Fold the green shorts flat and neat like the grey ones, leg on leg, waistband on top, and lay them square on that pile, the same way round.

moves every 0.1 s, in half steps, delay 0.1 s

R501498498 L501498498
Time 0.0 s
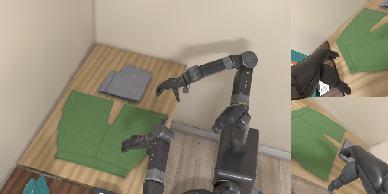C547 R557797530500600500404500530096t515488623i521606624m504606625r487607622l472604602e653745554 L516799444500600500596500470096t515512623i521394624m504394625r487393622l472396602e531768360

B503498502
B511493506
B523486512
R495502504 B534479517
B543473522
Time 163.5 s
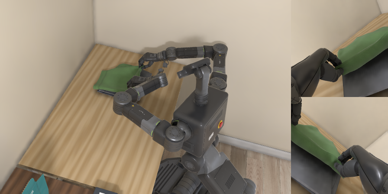C547 R524832626462592505409461514000t523547621i521563627m504556626r487550622l473552609e642790625 L509832578463592511589538474002t516458622i520440627m504442626r487447622l472448609e495791508

R518516492499500497500 L519516490499500497500e508498509
R518516492 L517516491e507500508
R516514493 L516514493e507500508
R513512494501500498500 L513512494e507502508
R510506494 L510508494e506502506
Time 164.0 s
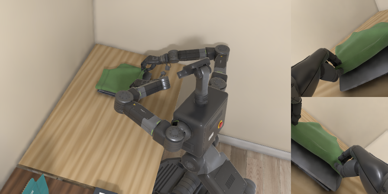C547 R529837625463593505408462514000t523547621i521563627m504556626r487550622l473552609e646792624 L514837576464593511589537474002t516458622i520440627m504442626r487447622l472448609e497791510

R506502497
hold
hold
hold
R502498497 L505498496
R506498497 L507498495e502494504
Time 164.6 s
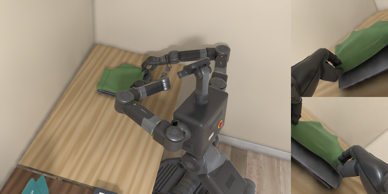C547 R530838624463593505408463514000t523547621i521563627m504557626r487550622l473552609e647792624 L515838576464593510589537474002t516458622i520440627m504442626r487447622l472448609e498791511

R510498494 L510498494e504492505
R512498495 L511498493499500497500e504490505
R512500495499500497500 L513500494e506494506
R512502495 L513502494e507494508
R510502494 L513502494e504496505
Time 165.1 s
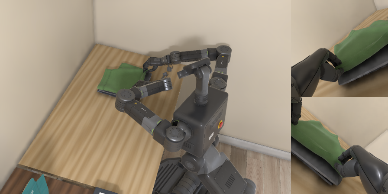C547 R532838624464593505408464514000t523547621i521563627m504557626r487550622l473552609e650792623 L517838575465593510589536474002t516458622i520440627m504442626r487447622l472448609e499789512

R513504494501502498500 L513504494499500497500e506498506
R513504494 L513504494e504500505
R513506494499500497500 L511506493e504502505
R509506496499500497500 L510508494e504504505
R507506495 L508508493499500497500e504504505
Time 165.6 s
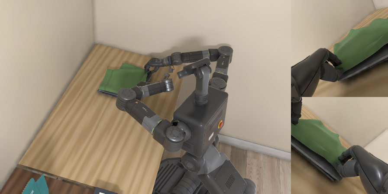C547 R535840623465593505408465514000t523547621i521563627m504557626r487550622l473552609e651792623 L520840574466594510590535474002t516458622i520440627m504442626r487447622l472448609e500789513

R507508495 L508510493
R506508497499500497500 L507508495m500514494
L505508496
R504506498t499532479 Li499529487
Lt506462477
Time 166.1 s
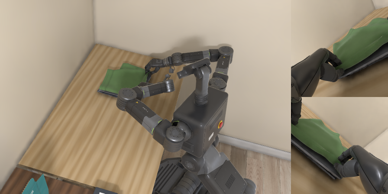C547 R536841622465594505407465514000t523547621i520563627m504557626r487550622l473552609e652792623 L521841574466594511590535474002t516458623i521440627m503442626r487448622l472448609e500789514

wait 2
Ll500501500
hold
Rt499531480 Lt505463478
R504502498t497522488i499475490m500491495r500502500l499502500 L502502497t503473487i499523491m502510496r500500499l500498500
R504498498t494502499i500487496m500497498r500506500l499506500 L503498495t501492497i500510496m501504498r500496500l499494500
R504494498t493487503i502497498m500503500r501508500l500508500 L503496495t499507501i500501498m501498499r500492499l500490500
R503492499t492488503i503495498m501501500l500506500 L502496497i499502498m500500499r500494500l500494500e502490501
R501492498t492485501i501502498m500507499r500509500l500508500 L502494497t499511501i499496499m501495500r500491500l500492500
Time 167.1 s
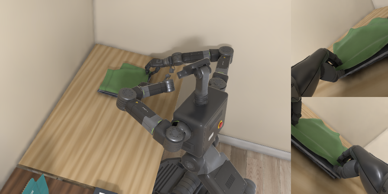C547 R536840622466594505407466514007t519538624i521561626m504558625r488557622l473559609e652792623 L521840574467594510590534473009t516464624i521440626m504440625r487442621l472441609e500789513

R500492496t495492500i501500499m500503500r500504500l500504500 Lt499506500i500498500m500497500r500497500l501496500
R500494496t498491500i500507499m500507500r500507500l500507500 L501494498t499510500i500492500m500491500r500493500l500491500
R500494496t501499500i500504500m500503500r500504500l500504500 Lt500502500i500497500m500497500r500498500l500496500
Rt502495500i499508501m500508500r500508500l500508500 L501496498t500505500i500493500m500494500r500493500l500492500
Ri500507501r500507500l500507500 Lt501504500i500495500m500495500r500494500l500494500
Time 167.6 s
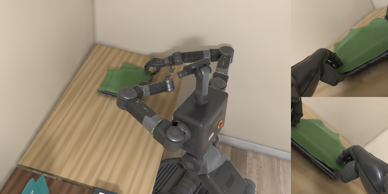C547 R536839622466594505407466514024t514526624i521565625m504566625r488566622l473568609e653792622 L522839574467594510590534473026t514474625i521434625m504433625r487434622l472432609e500788514

hold
Ri500502500m500502500 Lt500502500
hold
Rt500498500i500501500m500501500r500501500l500501500 Lt500501500i500499500m500499500r500498500l500499500
Rm500501500
Li500499500r500499500
hold
R502498497
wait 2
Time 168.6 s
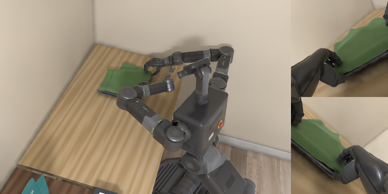C547 R536839622466594505407466514037t515521624i521572626m504572625r488573622l473575609e653792622 L522839574467594510590534473036t515479624i521428625m504428625r487427622l472426609e500788514

hold
hold
hold
R499498497 L500498496
R498498495 L498498495
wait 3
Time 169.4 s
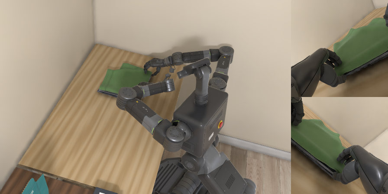C547 R536840622466594505407466514037t515521624i521572626m504572625r488573622l473575609e653792622 L521839574467594510590534473036t515479624i521428625m504428625r487427622l472426609e500788513

R501486498501500498500 L502488497
R502474497 L505478496499500497500e503480502
R503464495501502498500 L505466496e501470498
R505464496500502496500 L504462498499502497500e498470495
R504458498 L502458497499502497500e498472495
R499456497500500496500 L499458497498502495500e498476495
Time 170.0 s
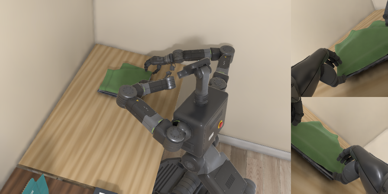C547 R537834622468595505407467515037t515521624i521573626m504572625r488573622l473575609e653790622 L522834573469595509590533473036t515479624i521428625m504428625r487427622l472426609e500783513

R498452496500502496500 L499454497498502495500e496472491
R497448498499502493500 L498450496497502494500e498456487
R496448500499502493500 L496448495498502492500e500444484
R493448501498502492500 L493448496498502492500e500438479
R488450500498504492500 L491448495499504493500e501442478
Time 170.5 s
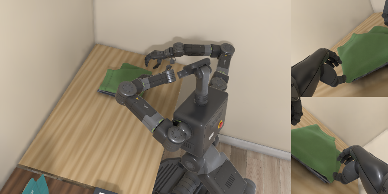C547 R537821622473596505405473516037t515521624i521573626m504572625r488573622l473575609e650786623 L522821573475596508592526470036t515479624i521428625m504428625r487427622l472426609e499770508

R486450501499504493500 L490450494498504495500e500444475
R484452500499502493500 L488454493497502494500
R483454502499502493500 L487454495497502494500e505442471
R483456502498502495500 L487458495499502493500e510440471
R484462500500502496500 L487460495498502495500e502456471
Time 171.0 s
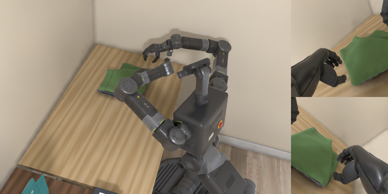C547 R533809623480598504404479519037t515521624i521573626m504572625r488573622l473575609e642781625 L519810572480598506592521467036t515479624i521428625m504428625r487427622l472426609e500755501

R486468501500502496500 L488468493498502495500e497480480
R486472501500502496500 L489470496500502496500e495488484
R491482500 L493482496e497498494
hold
R501496498
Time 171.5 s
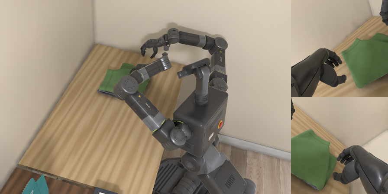C547 R530803624483598504404483521037t515521624i521573626m504572625r488573622l473575609e637779626 L516803572484599506593517466036t515479624i521428625m504428625r487427622l472426609e499753498

hold
hold
Lt504498500i500496501m500499500
Lt528486498i501476499m500487503r500495501l500499500
Lt548465486i503454491m500460501r499475501l498491499
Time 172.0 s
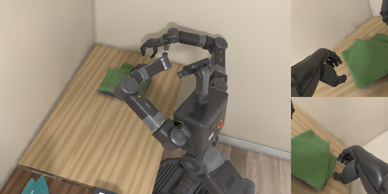C547 R530803624483598504404482521037t515521624i521573626m504572625r488573622l473575609e637779626 L517803572484599506593517466037t518478625i521425626m504427625r487427622l472425609e499753498

Lt546446469i505445479m500442492r497454494l494479495
Lt520439457i504456475m501442478r496443480l490464486
Lt493450462m501466481r497457477l492466482
Lt486472479i501491491
Lt491489492i501496495m500492493r499491491l498491492
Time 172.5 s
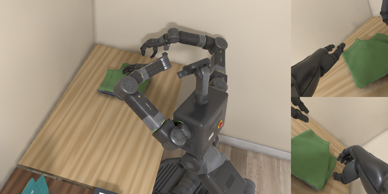C547 R530803624483598504404482521037t515521624i521573626m504572625r488573622l473575609e637779626 L517803572484599506593517466029t562400576i526359600m505354609r483359601l462383592e499753498

Lt494496499l498495494
Rt505502500i500504500m500501500 Lt496499501m500495495l499496495
Rt529516498i501523499m500513503r500505501l500501500 Lt497499500
Rt548537485i503545491m500540501r498525501l497509499
Rt546554468i504554480m500558492r497546494l493523494
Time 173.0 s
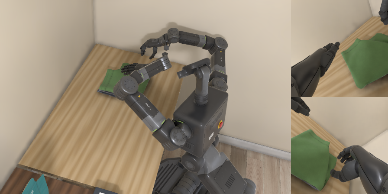C547 R530803624483598504404482521041t534529624i522588626m504581628r488577623l473576609e637779626 L517803572484599506593517466030t555396575i527356596m505347602r482355598l460378585e499753498

Rt519561457i504544475m500558479r496557480l490537485
Rt491550462m501534481r497543477l492532483
Rt484528479i501511490m501515489r498523483l495522483
Rt493509493i501504495m500509491r499509491l497510490
Rt496503499m500507493l498506494
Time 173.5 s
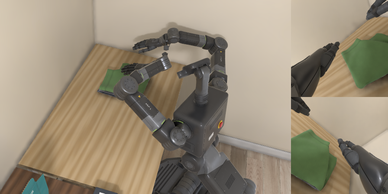C547 R530803624483598504404482521028t558602574i526642598m505648608r483642600l461619589e637779626 L517803572484599506593517466029t555396574i527356596m505347602r482355598l460377585e499753498

R498502499t497501501i500501499 L495500502500502500500
R495508502t497501500 L484504512500506500500
R493516505t501500500 L475508520501508503500
R489520507501500503500t499500500 L472510525501510503500
R488522509t499500500 L471512527502512501500
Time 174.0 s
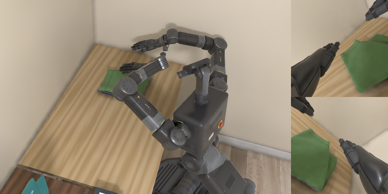C547 R529806625483598504404482520030t557603574i527644597m504653602r482645597l460623585e637779626 L513805575483598507591518462029t555396574i527356596m505347602r482355598l460377585e498754498

R488524509501500503500t501500500 L468514528502514501500
R488528509501500503500t501500500 L466518531502516504500
R487530511t498501500 L463520532502516504500e489518499
R487532511501500503500t499500500 L463524532503518502500e488520498
R485532510500500504500t498501500 L463526532503518502500
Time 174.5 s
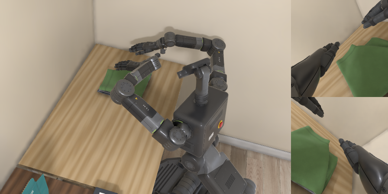C547 R525813628481598504404480520030t556604574i527644597m504653602r482645597l460623585e635782626 L504810584483598510585520451029t555396574i527356596m505347602r482355598l460377585e495759497

R486536508502500505500 L465532533503518502500
R486534508 L467530534504518505500
R489536507501500503500t501500500 L467534530504518505500
R489538507501502503500 L468536528503520502500
R490538506502502505500e497508501 L471538527503520502500
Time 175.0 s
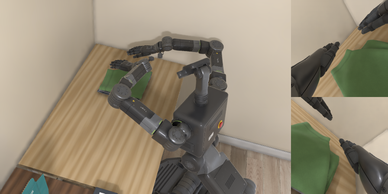C547 R521823631477597505405477520030t556604574i527644597m504653602r482645597l460623585e634786627 L495818593482597514575523438029t555396574i527356596m505347602r482355598l460377585e492766497

R491538504t499500500 L472538525503518502500
R491534504500500504500 L475538523502518504500e493528501
R492536502501500503500 L476540521502518504500e495526502
R493538501501500503500 L479538520503518502500
R495534502502500504500t498501500 L483536518503518502500
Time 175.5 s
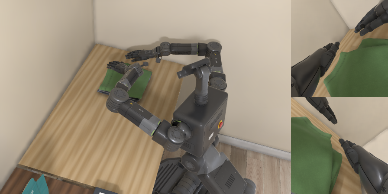C547 R519833633475597505406474521030t556604574i527644597m504653602r482645597l460623585e633789627 L489829600483597519563525427029t555396574i527356596m505347602r482355598l460377585e490774497

R496534500t501500500 L485536514503514502500
R496530500501500503500t501500500 L486538513503512502500
R497530498 L490538510503508502500
R497528498 L491536508503506502500
R499524497501500503500t501500500 L493534508502506501500e502522508
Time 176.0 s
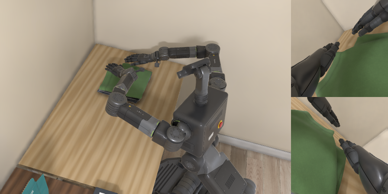C547 R517842633473596506406472521030t556604574i527644597m504653602r482645597l460623585e632792627 L485839604484596523554528421029t555396574i527356596m505347602r482355598l460377585e488782497

R499520497 L493530505502504501500e503518506
R499514497t499500500 L496522502502504501500e502514505
Rt497501500
Rt496501500
R501496498t499501500
